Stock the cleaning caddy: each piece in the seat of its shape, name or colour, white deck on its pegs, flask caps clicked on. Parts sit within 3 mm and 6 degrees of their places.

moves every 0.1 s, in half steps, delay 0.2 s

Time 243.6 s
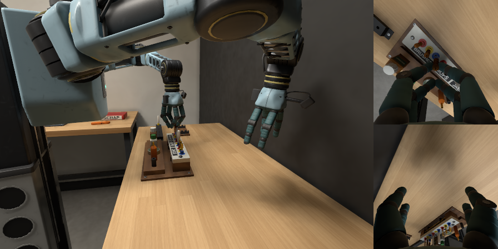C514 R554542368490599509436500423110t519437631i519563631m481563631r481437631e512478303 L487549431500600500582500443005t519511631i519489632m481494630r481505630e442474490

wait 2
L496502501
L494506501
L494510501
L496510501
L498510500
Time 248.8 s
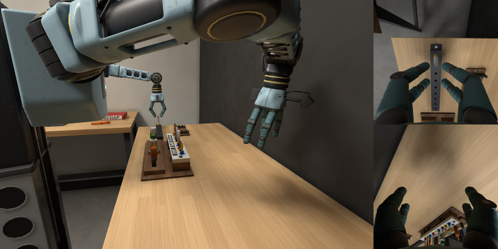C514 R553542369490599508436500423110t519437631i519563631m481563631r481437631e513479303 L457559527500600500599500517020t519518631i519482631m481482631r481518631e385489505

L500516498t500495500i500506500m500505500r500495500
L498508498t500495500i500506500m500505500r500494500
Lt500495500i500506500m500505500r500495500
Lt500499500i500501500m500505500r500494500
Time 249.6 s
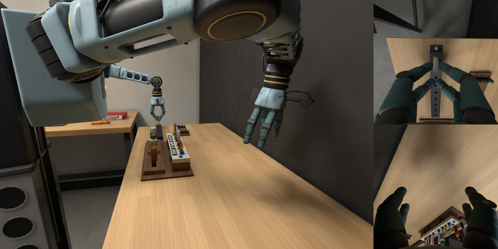C514 R553542369490599508436500423110t519437631i519563631m481563631r481437631e513479303 L457563527499600500599501517008t519513632i519488632m481492632r481506632e386489505

Lt500490496i500516494m500511494r500489494
L500496498t500490496i500516493m500512494r500488493
L500492498r500489494
L500482498
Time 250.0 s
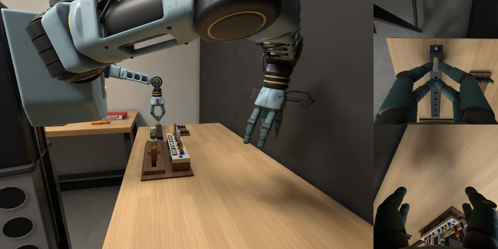C514 R553542369490599508436500423110t519437631i519563631m481563631r481437631e513479303 L457563527499600500599501517005t519511631i519490632m481493630r481505631e386489505

L498470498
L499450494
L503434483500502500500
L513422451500510500500
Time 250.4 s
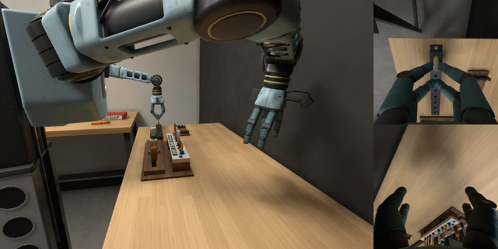C514 R553542369490599508436500423110t519437631i519563631m481563631r481437631e513479303 L457558527500600500598500517005t519511631i519490632m481493630r481505630e385489505

L523422414500518500500e504484499
L533434380500524500500e514480501
L537448359500528500500e529476505
L539460350498530500500e546472506
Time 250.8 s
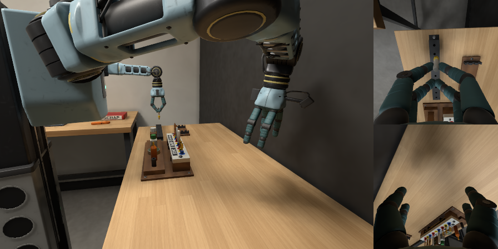C514 R553542369490599508436500423110t519437631i519563631m481563631r481437631e513478303 L460546516500600501600500509005t519511631i519490632m481494630r481505630e384487505

L541464346498532500500e558464506
L541466346498532500500
L541466346498532500500
L540468344498532500500
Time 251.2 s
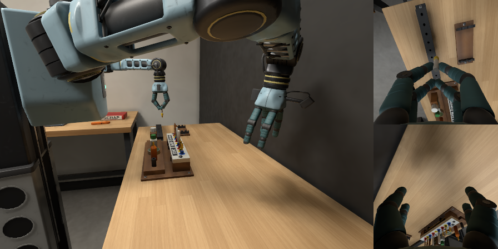C514 R553542369490599508436500423110t519437631i519563631m481563631r481437631e513478304 L468539491500600501600500491005t519511631i519490632m481494630r481505630e392481506

L540468344498532500500
L540468344498532500500e615448475
L541466346498530500500e621446461
L543466346496530501500e623448449
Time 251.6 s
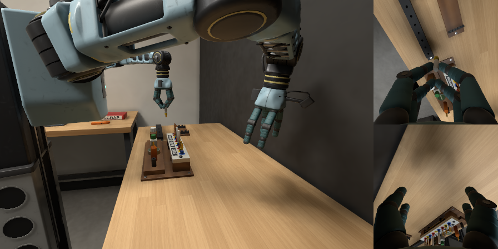C514 R554542369490599508436500423110t519437631i519563631m481563631r481437631e513478303 L475534465500600501596501473005t519511631i519490632m481494630r481505630e410474504

L540466344496530501500
L540468344496532499500
L539474346498532498500
L537508359498528498500
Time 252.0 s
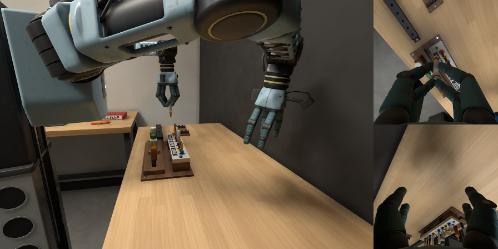C514 R554542368490599508436500423110t519437631i519563631m481563631r481437631e513478303 L483528440499600501590501457005t519511631i519490632m481494630r481505630e430465494

L531550380498524498500
L520592421498516498500e571528446
L509612460
L499602486
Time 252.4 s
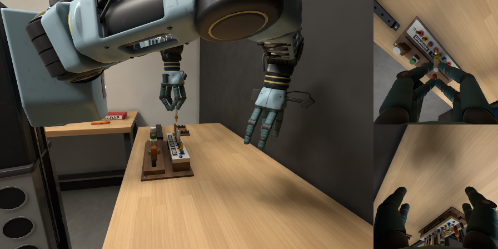C514 R554542368490599509436500423110t519437631i519563631m481563631r481437631e512478303 L489536418499600501582501443005t519511631i519490632m481494630r481505630e447465481

L497578496
L496544499
hold
hold
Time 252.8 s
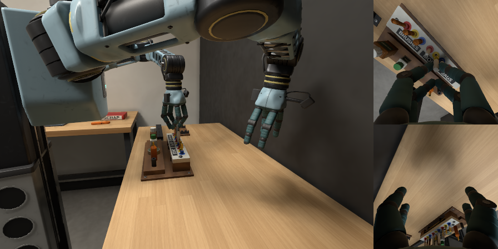C514 R554542369490599508436500423110t519437631i519563631m481563631r481437631e512478303 L489548417500600501582501443005t519511631i519490632m481494630r481505630e451471480

L498502500
hold
hold
hold
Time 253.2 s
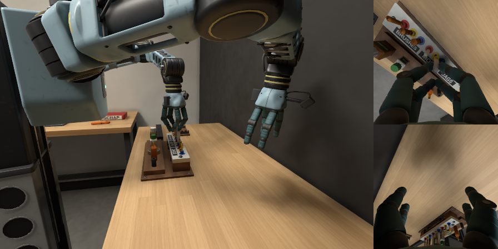C514 R554542368490599509436500423110t519437631i519563631m481563631r481437631e512478303 L489549417500600500582500443005t519511631i519490632m481494630r481505630e451471480

hold
L496498503
L497498505
hold
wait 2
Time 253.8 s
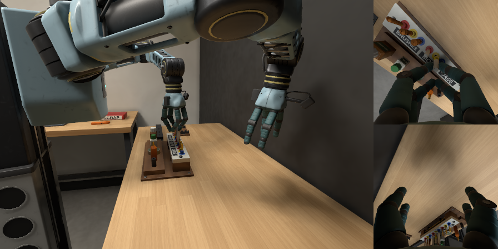C514 R554542368490599509436500423110t519437631i519563631m481563631r481437631e512478303 L489549417500600500582500443005t519511631i519490632m481494630r481505630e451471480

L496504501
L494506501
L494510501
L496510503
L498510502
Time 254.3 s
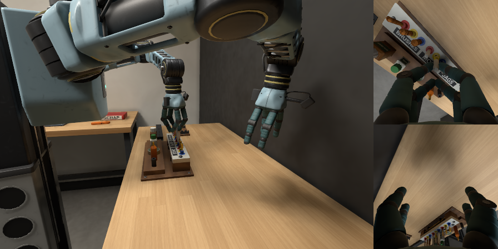C514 R554542368490599509436500423110t519437631i519563631m481563631r481437631e512478303 L489550418500600500582500443005t519511631i519490632m481494630r481505630e451471480

L498508500
hold
hold
hold
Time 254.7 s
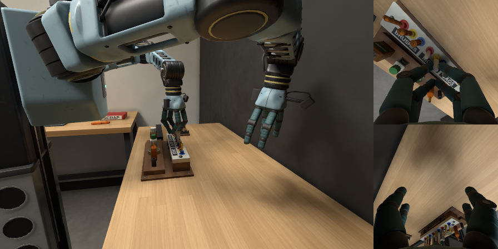C514 R554542368490599509436500423110t519437631i519563631m481563631r481437631e512478303 L489551418500600500582500443005t519511631i519490632m481494630r481505630e451472480

L496508501t500493497i500511495m500508496r500492496
L496516501t500498499i500504499m500503499r500497499
L496516503t500501500i500499500m500499500r500501500
L498508502t500503500i500497500m500497500r500503500
L498490500t500505500i500495500m500495500r500505500
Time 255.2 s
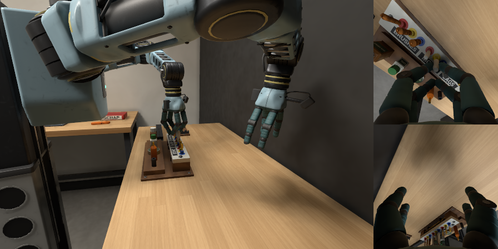C514 R554542368490599509436500423110t519437631i519563631m481563631r481437631e512478303 L489553418500600500582500443006t519512631i519489632m481493631r481506631e452473480

L496470503t500517500i500483499m500483500r500519500
L489444516t500527500i500474499m500471501r500530501
L482426536t500534500i500466499m500463500r500539500
L469412565t500536499i500462499m500459500r500541500
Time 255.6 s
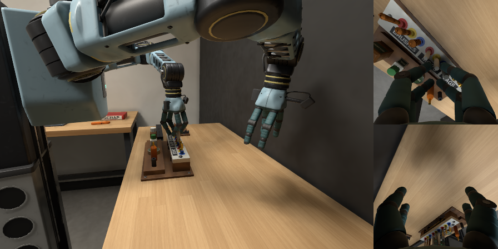C514 R554542368489599509436500423110t519437631i519563631m481563631r481437631e512478303 L489551418500600500582500443026t519523632i519480632m481484631r481516631e450472481

L458406589498500502500t500527500i500470500m500468500r500532500
L451408599t500516499i500479499m500478499r500522499e395472568
L453418596
L461444576m500495499
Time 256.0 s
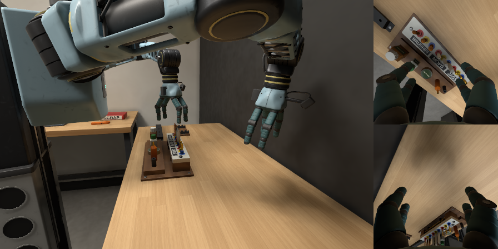C514 R554542368489599509436500423110t519437631i519563631m481563631r481437631e512478303 L484536429500600500582499443105t519563632i519441632m481441632r481558632e436466491

L471470554
L483490530
L492498514
hold
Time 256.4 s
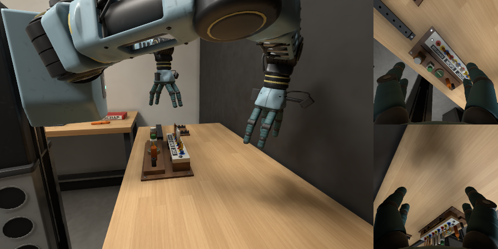C514 R553542368490599509436500423110t519437631i519563631m481563631r481437631e512479303 L478527441500600499582499443112t519566631i519434631m481434631r481566631e425466497

hold
hold
hold
hold
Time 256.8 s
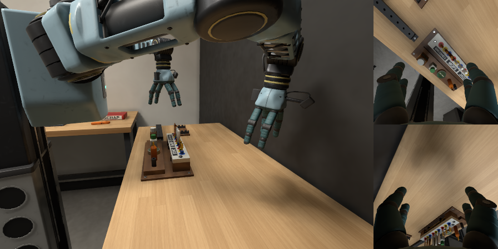C514 R554542368490599509436500423110t519437631i519563631m481563631r481437631e512479303 L477527442499600500582500443112t519566631i519434631m481434631r481566631e425466497

hold
hold
hold
hold
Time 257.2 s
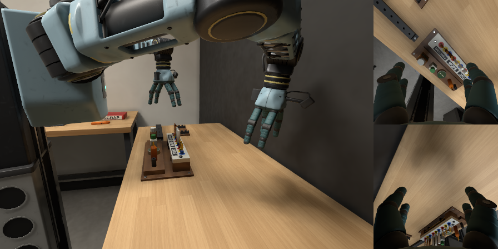C514 R554542368490599509436500423110t519437631i519563631m481563631r481437631e512479303 L477527442499600500582500443112t519566631i519434631m481434631r481566631e425466497

hold
